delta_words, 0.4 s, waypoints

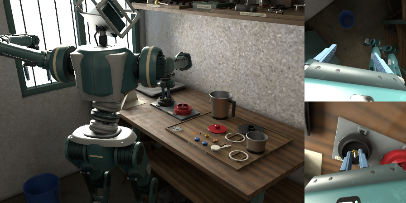R 67 717 1839, -1 100 0, 93 1 -37, 21. L -644 494 1608, -1 100 -1, 100 0 -7, 110. Base. Camera 779, -1 38 93, 100 3 0

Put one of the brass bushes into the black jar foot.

R right 0 open 10 B500500500
